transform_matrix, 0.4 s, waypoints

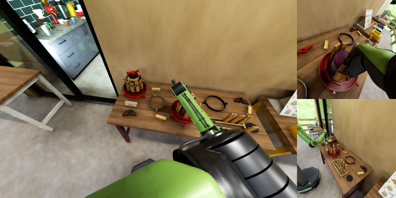R 425 -434 214, 18 2 -98, -25 -97 -6, 6, tips 15 35 125, 24 56 126, 7 56 126, -10 43 55. Base. Head -23 53. Camera 119 -30 817, 56 -24 -80, -39 -92 0
matrix: 0.950 -0.253 0.185 0.425 -0.261 -0.965 0.018 -0.434 0.174 -0.065 -0.983 0.214; gripper: 0.006; thumb: 0.015 0.035 0.125; index: 0.024 0.056 0.126; middle: 0.007 0.056 0.126; ring: -0.010 0.043 0.055
base: 0.000 0.000 0.000
head: -0.400 0.919

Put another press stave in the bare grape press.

matrix: 0.950 -0.253 0.185 0.425 -0.260 -0.965 0.014 -0.436 0.175 -0.062 -0.983 0.214; gripper: 0.000; thumb: 0.017 0.047 0.121; index: 0.023 0.049 0.123; middle: 0.006 0.049 0.123
head: -0.399 0.920
